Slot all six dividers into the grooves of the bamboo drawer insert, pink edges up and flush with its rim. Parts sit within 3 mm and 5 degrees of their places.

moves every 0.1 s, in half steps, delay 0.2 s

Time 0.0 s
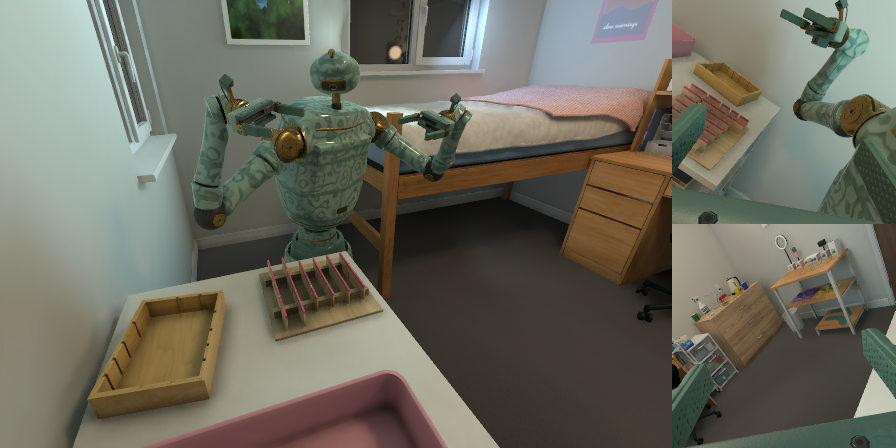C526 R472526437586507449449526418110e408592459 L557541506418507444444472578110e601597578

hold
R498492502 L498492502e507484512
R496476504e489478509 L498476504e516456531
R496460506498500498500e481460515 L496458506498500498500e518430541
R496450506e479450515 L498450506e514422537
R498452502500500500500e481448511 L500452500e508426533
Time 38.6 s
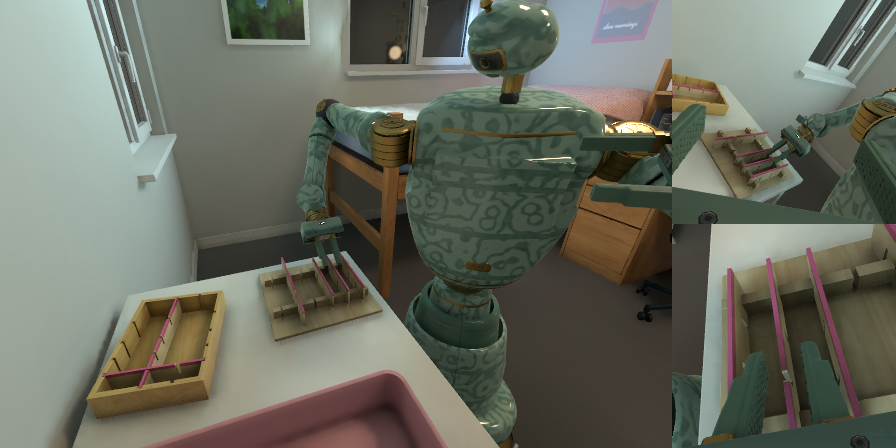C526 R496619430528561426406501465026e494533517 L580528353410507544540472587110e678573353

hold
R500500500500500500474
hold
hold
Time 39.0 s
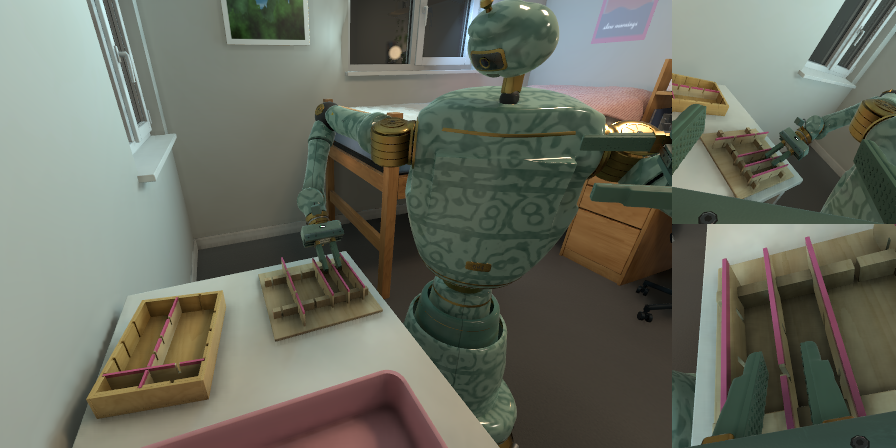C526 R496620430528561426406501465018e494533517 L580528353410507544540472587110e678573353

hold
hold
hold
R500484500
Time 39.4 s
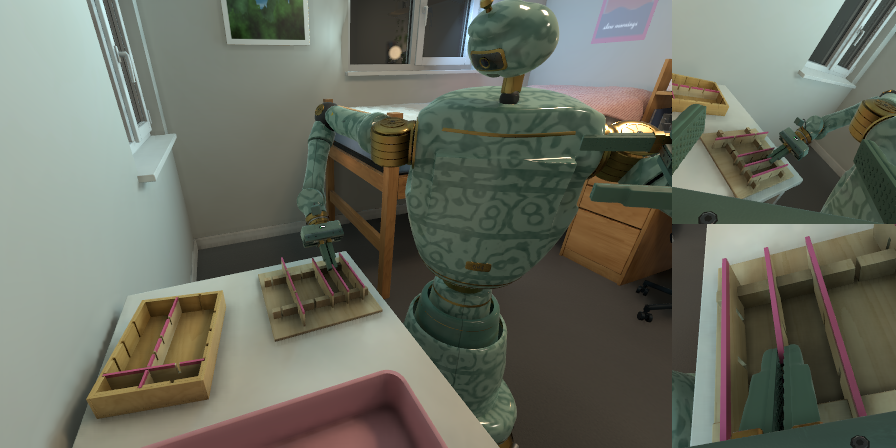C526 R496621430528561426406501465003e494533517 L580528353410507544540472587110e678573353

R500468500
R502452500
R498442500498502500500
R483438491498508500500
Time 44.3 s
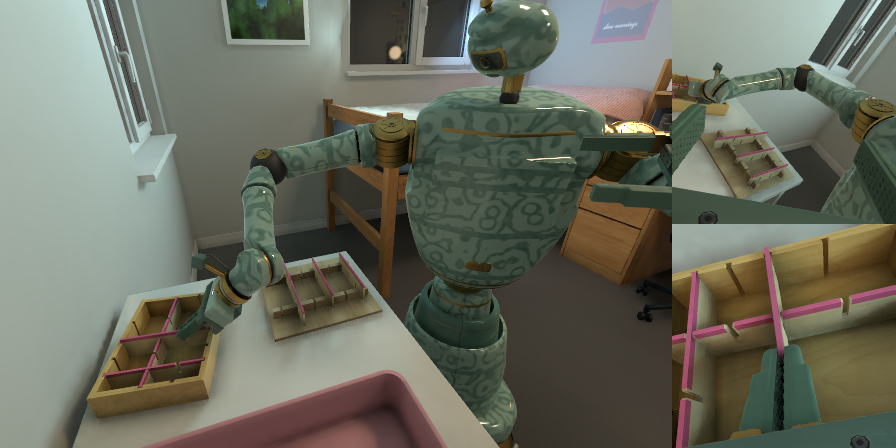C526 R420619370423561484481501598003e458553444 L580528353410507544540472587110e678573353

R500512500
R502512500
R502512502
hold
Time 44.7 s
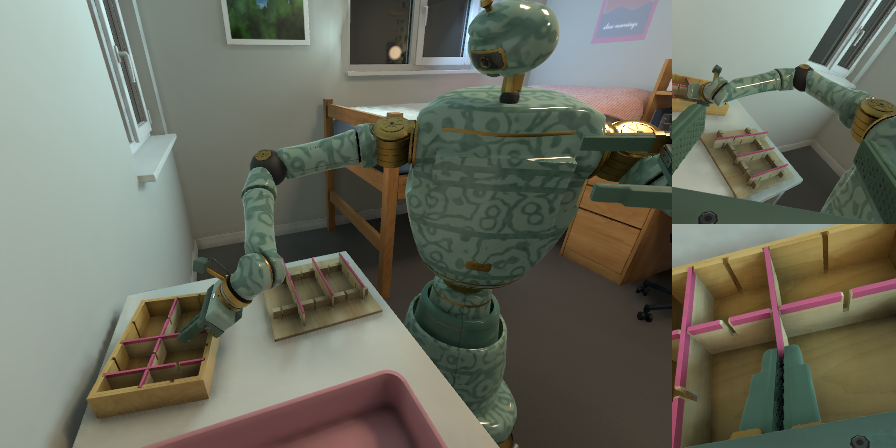C526 R420620370422560484481501598003e458554443 L580528353410507544540472587110e678573353

R500500500500500498500
hold
hold
hold
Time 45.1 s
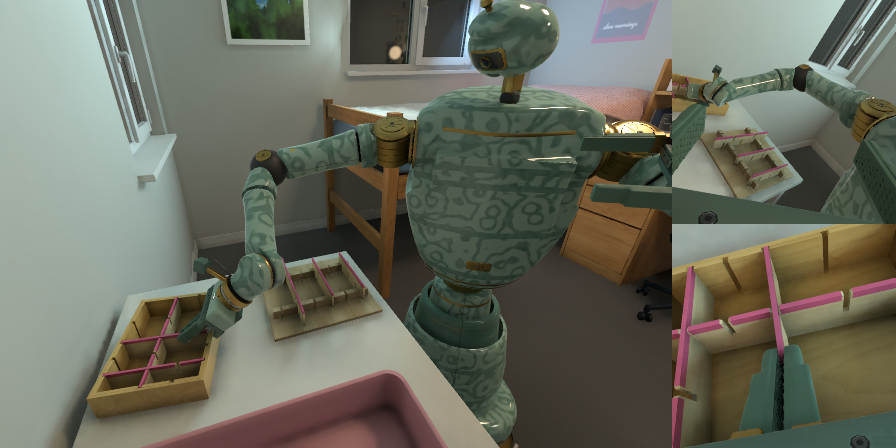C526 R420620370422561484481501598003e458554443 L580529353410507544540472587110e678573353

hold
hold
R502502502500500498523
hold
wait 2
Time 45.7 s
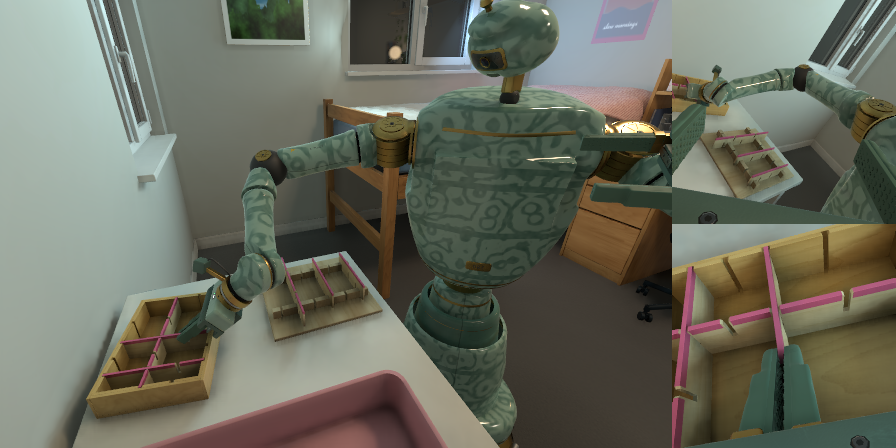C526 R420621370422561484481501598025e458554443 L580528353410507544540472587110e678573353

R500488500
R500468500
R504450504500496500500
R515440509500486500500
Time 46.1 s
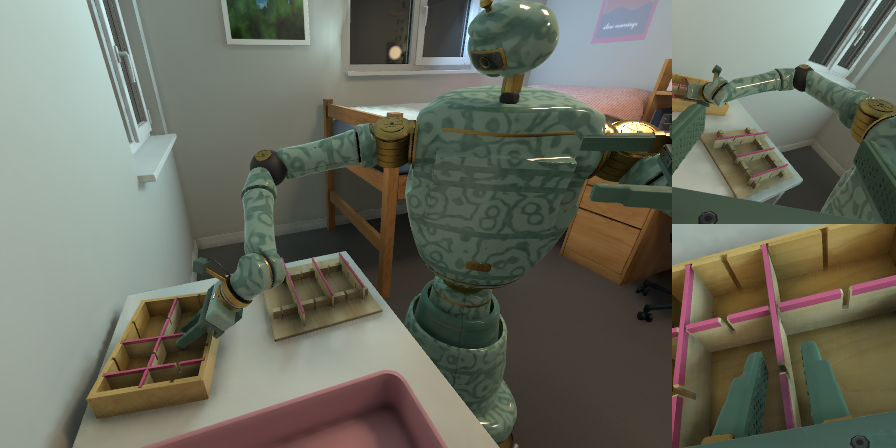C526 R420619370423561484481501598026e458553444 L580528353410507544540472587110e678573353

R529446514500470500500
R545464523500454500500
R556480527500444502500
R564490530500442502500
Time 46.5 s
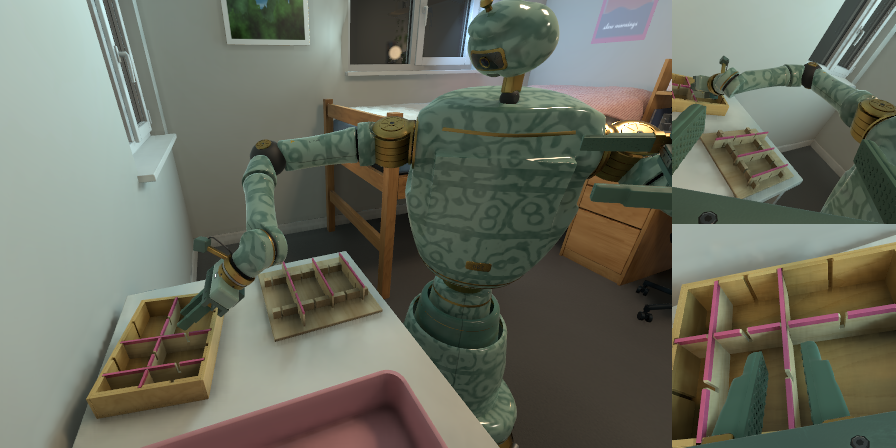C526 R425608372426562472466501594026e457547457 L580528353410507544541472587110e678573353

R566494530498440500500
R566494532498438500500
R568494534500438500500
R568494534500438500500e532464574
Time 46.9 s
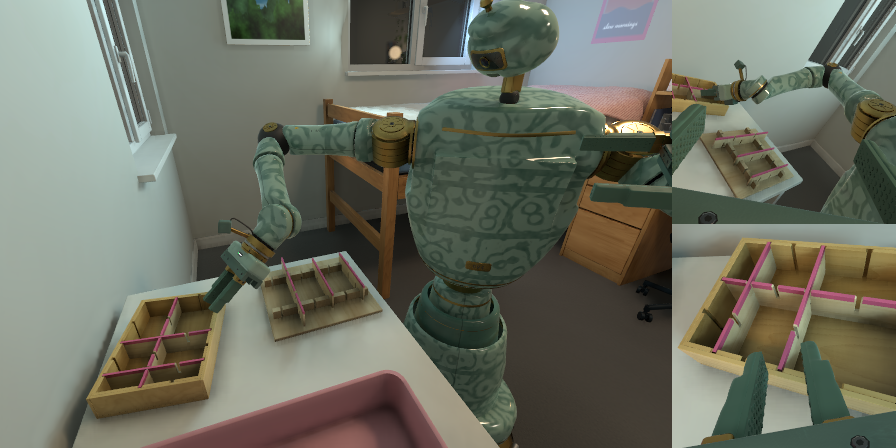C526 R438606378444561444430501571026e460538475 L580528353410507544541472587110e678573353

R568494534498440500500e532468564
R570494536498440498500
R570494538500438498500
R570494538500438500500
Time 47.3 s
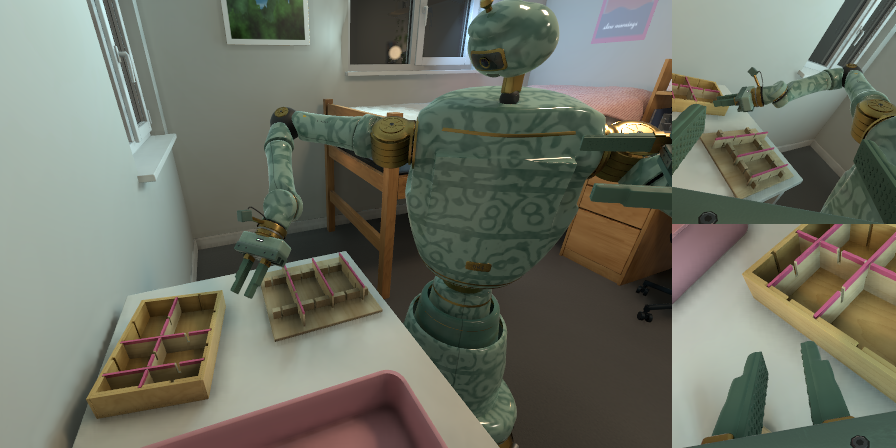C526 R452604385472560425406500535026e467530488 L580528353410507544541472587110e678573353

R570496540498438500500
R570500542498438498500
R560506540500446498500
R544516531500460500500
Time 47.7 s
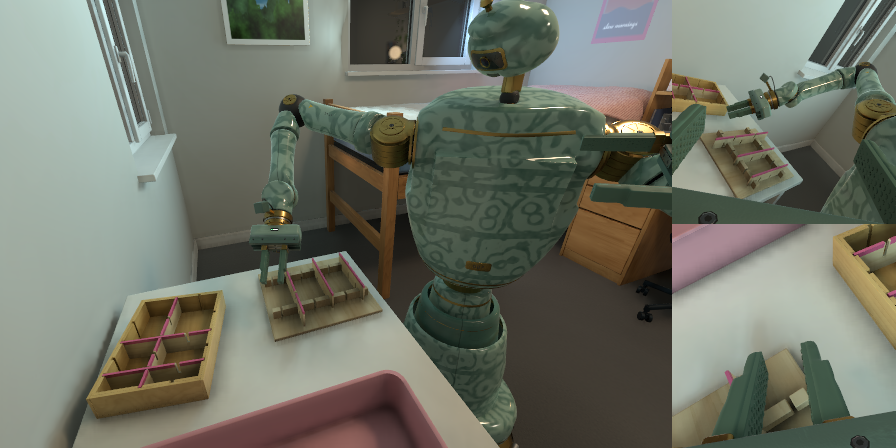C526 R467603394508560420400500490026e471525494 L580528353410507544540472587110e678573353

R527518518500474500500
R511510509
hold
hold
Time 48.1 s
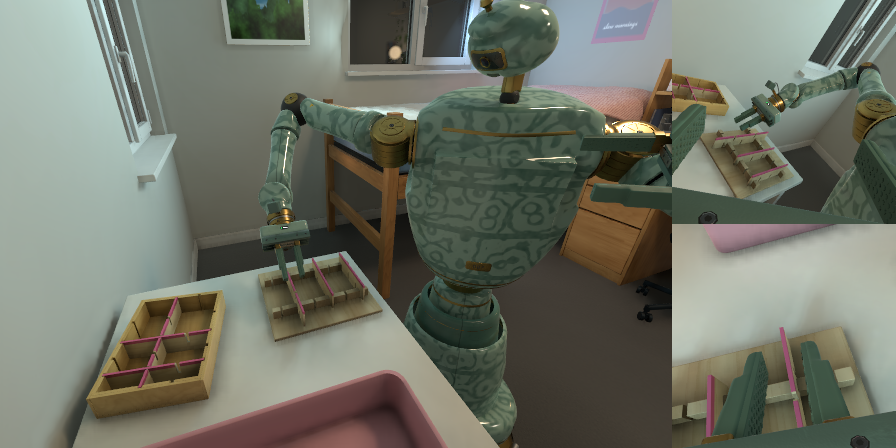C526 R475606399528560425406500465026e471525494 L580528353410507544540472587110e678573353

hold
R500524498
R498546496
R498554498
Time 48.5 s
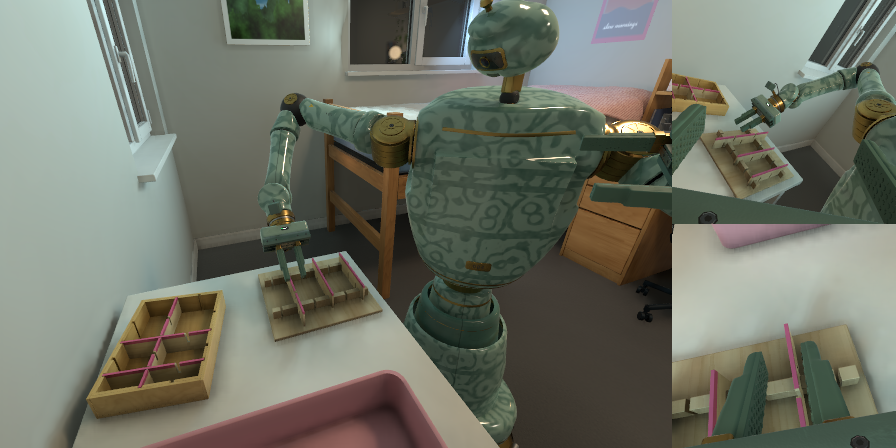C526 R476608399528560425406500465026e470526493 L580528353410507544540472587110e678573353

R500550500
R502540500
R500528502
R500514502
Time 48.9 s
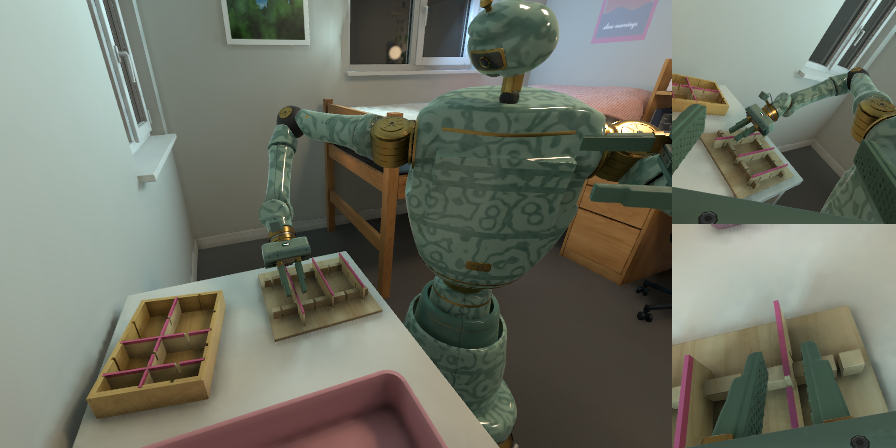C526 R475618398528560425406500465026e467535491 L580528353410507544540472587110e678573353

hold
R500500500
R500500500500500500474
hold
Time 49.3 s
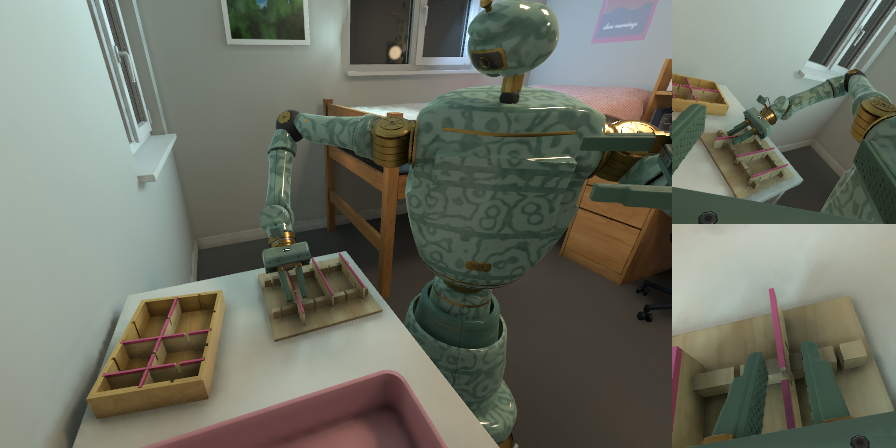C526 R475620399528560425406500465026e467536490 L580528353410507544540472587110e678573353

hold
hold
hold
hold
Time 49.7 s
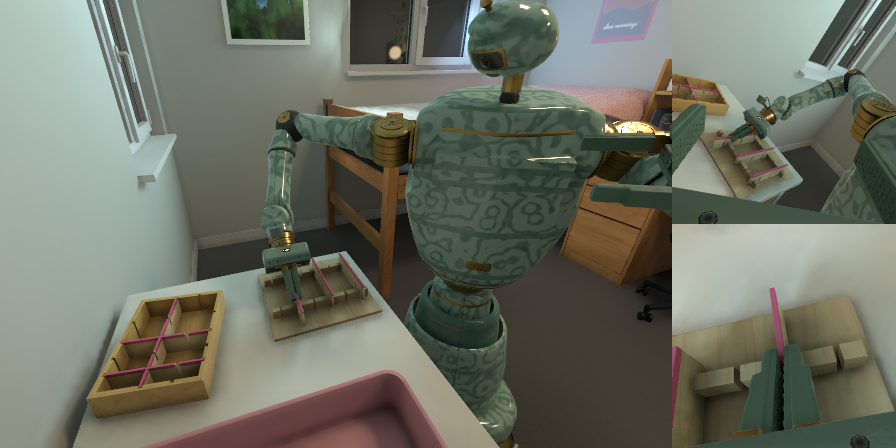C526 R475621399528560425406500465003e467536490 L580528353410507544540472587110e678573353

R500484502
R500468502
R502452500
R500442498
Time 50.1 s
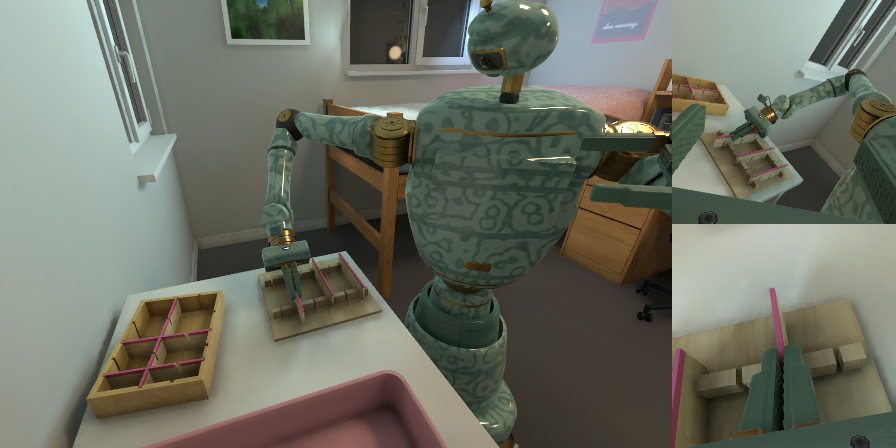C526 R475617399528560425406500465003e468534491 L580528353410507544540472587110e678573353

R487438489500502500500
R468440474
R439460448498506500500
R414482427498508500500
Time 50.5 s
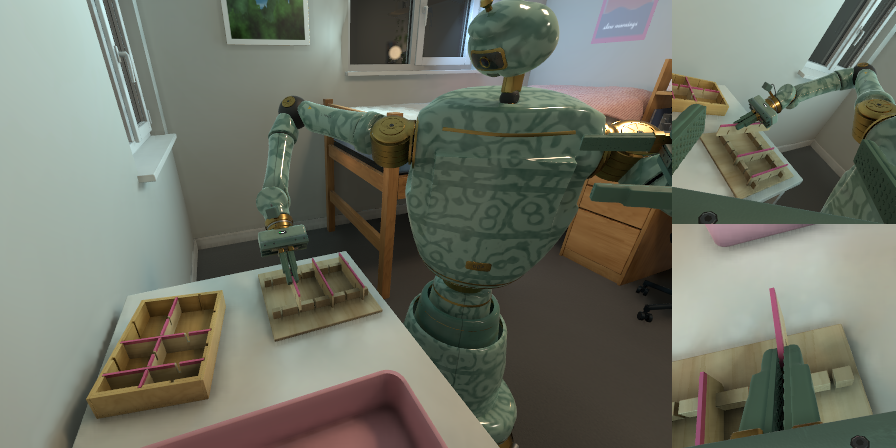C526 R472605396527560425406500466003e469525491 L580528353410507544540472587110e678573353

R401494418500510500500
R399500416500512500500
R401502416500512502500
R401502416500510502500
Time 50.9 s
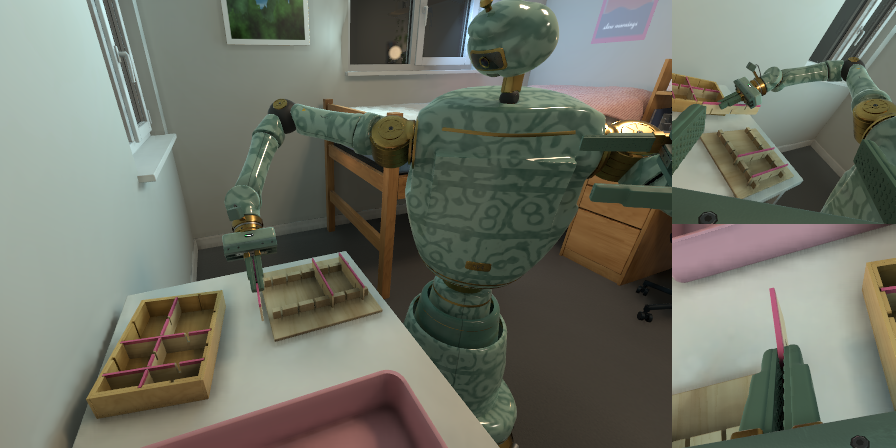C526 R452602379523560423404501472003e462530478 L580528353410507544540472587110e678573353

R399504416500510502500
R403510418498512502500
R428518439498510502500
R454520461500506502500
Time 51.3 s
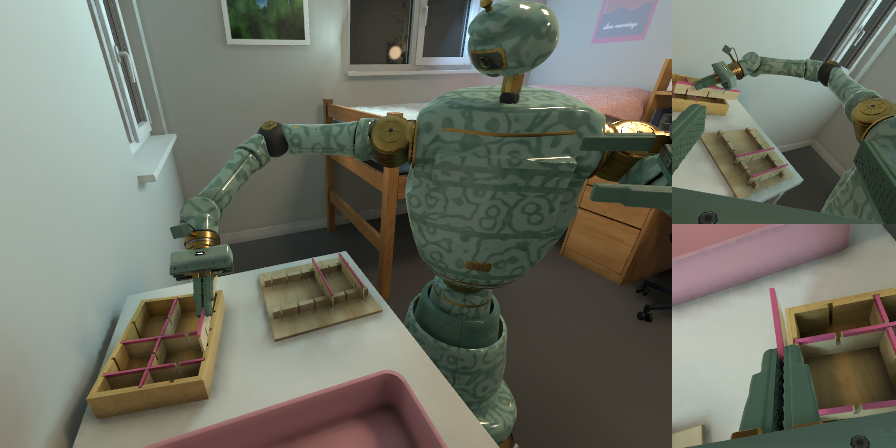C526 R432604362518560422402501478003e457545463 L580528353410507544540472587110e678573353

R477512483
hold
hold
hold
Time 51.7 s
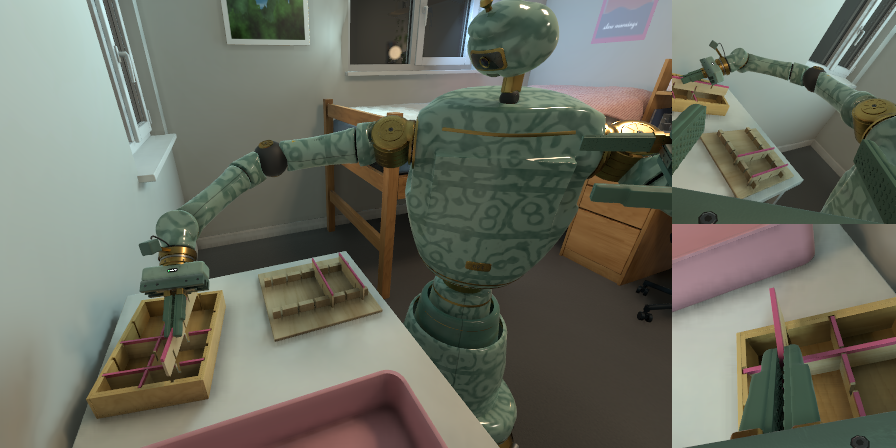C526 R425607357516560422402501481003e457551456 L580528353410507544540472587110e678573353

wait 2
R502504502
R502508504
R502510502
R502510502
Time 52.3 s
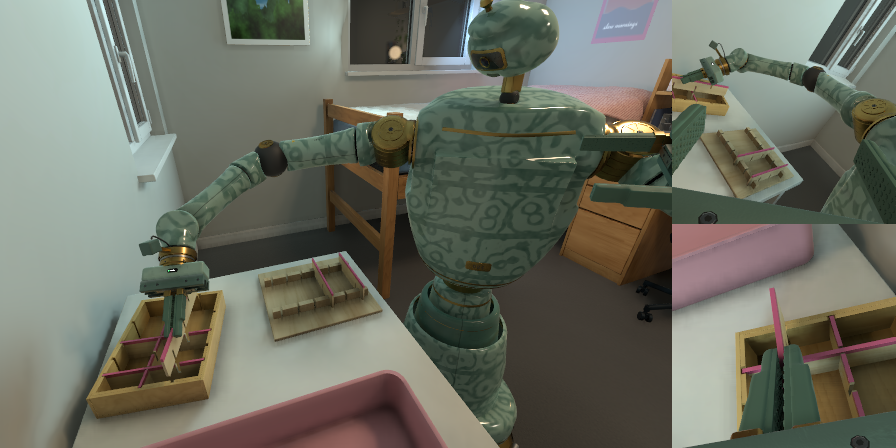C526 R426607357516560422402500481003e457551456 L580528353410507544540472587110e678573353

R502510500
R500510500
R500510502
R500510502
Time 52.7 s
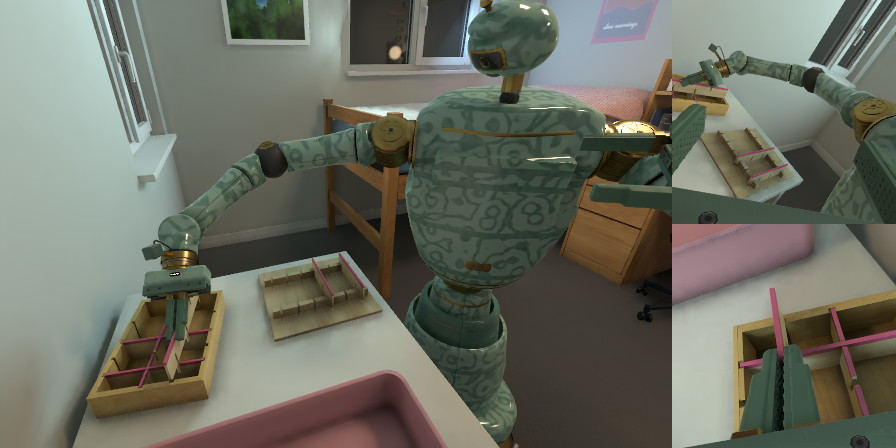C526 R426610357516560421402500481003e457552455 L580528353410507544540472587110e678573353

R500510502
R500510500
R500510500
R500510500
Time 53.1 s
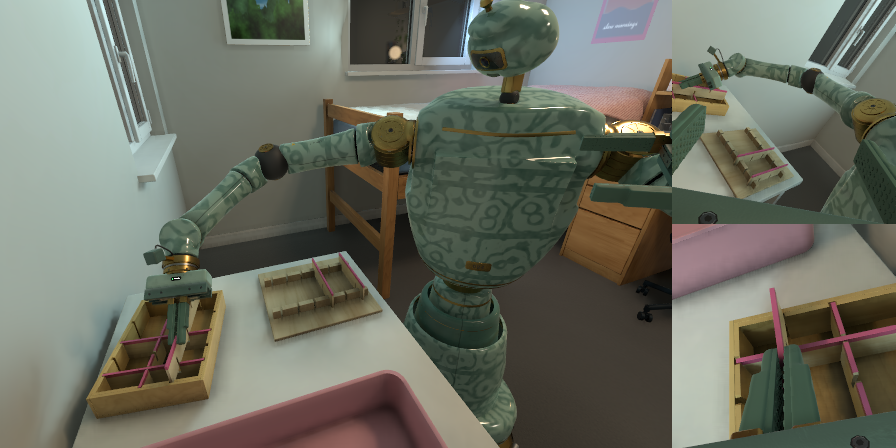C526 R426612357516560422402500481003e457554455 L580528353410507544540472587110e678573353

R500510502
R500512502
R500512500
R500510500
